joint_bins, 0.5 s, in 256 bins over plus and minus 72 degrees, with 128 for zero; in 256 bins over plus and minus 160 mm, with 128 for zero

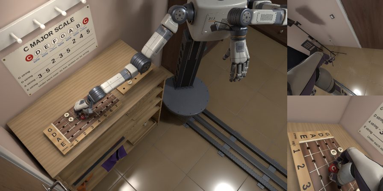R joints 38 40 40 43 -23 -64 59, 453 -827 58, 20 -5 -98, -24 -97 0, 12, tips 16 29 124, 15 66 125, 6 45 63, -10 43 56, -22 42 51. L joints 124 0 -83 71 -95 96 -109, 534 -103 523, 0 0 -100, -100 0 0, 96, tips 15 12 123, 21 -106 124, 4 -106 125, -13 -107 122, -28 -104 102. Torso joints 785. Base. Camera 1132 -569 1400, -50 8 -86, 13 99 1

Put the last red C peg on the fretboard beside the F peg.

128 128 128 130 128 127 127 41 127 114 131 126 142 131 128 128 128 128 128 128 128 128 128 128 128 128 128 128 128 128 255 128 128 128 128 128 128 128 128 128 128 128 128 128 128 128 128 128 128 128
